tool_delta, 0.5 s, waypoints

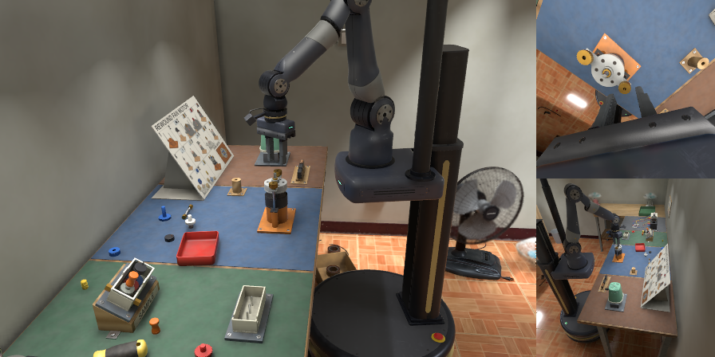R 5 479 1240, 0 100 -1, -74 0 67, 37. Base. Camera 668, -2 40 92, 100 5 0

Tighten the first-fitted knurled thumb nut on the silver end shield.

R500499508500500500500 B500500500
